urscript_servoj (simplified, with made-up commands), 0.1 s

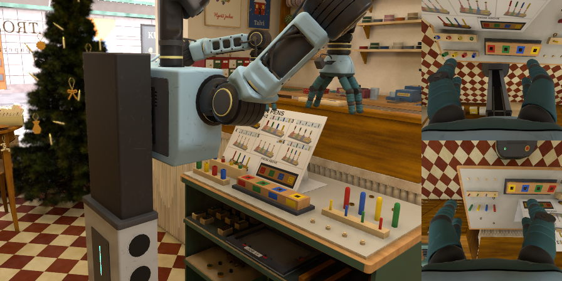R joints -8 134 28 110 -44 87 124, 394 -276 353, 0 1 -100, 0 100 1, 112, tips 19 -66 131, 19 66 131, -19 66 131, -19 -66 131. L joints 114 26 -91 92 -68 98 -22, 450 60 314, -1 0 -100, 0 -100 0, 112, tips 19 66 131, 19 -66 131, -19 -66 131, -19 66 131. Torso joints 690. Base. Camera -485 -823 481, 62 75 -23, 77 -64 1
right: servoj([-0.1461, 2.3400, 0.4805, 1.9266, -0.7720, 1.5169, 2.1589])
right: rq_move(0)
right: set_thumb([0.019, -0.066, 0.131])
right: set_index([0.019, 0.066, 0.131])
right: set_middle([-0.019, 0.066, 0.131])
right: set_ring([-0.019, -0.066, 0.131])
left: servoj([1.9849, 0.4515, -1.5880, 1.6082, -1.1898, 1.7188, -0.3892])
left: rq_move(0)
left: set_thumb([0.019, 0.066, 0.131])
left: set_index([0.019, -0.066, 0.131])
left: set_middle([-0.019, -0.066, 0.131])
left: set_ring([-0.019, 0.066, 0.131])
set_torso([0.690])
set_base([0.000, 0.000, 0.0000])

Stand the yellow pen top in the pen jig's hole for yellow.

right: servoj([-0.1328, 2.3452, 0.4882, 1.9422, -0.7643, 1.5180, 2.1745])
left: servoj([1.9897, 0.4754, -1.5835, 1.6377, -1.1866, 1.7177, -0.3816])
set_base([0.019, -0.030, -0.0274])
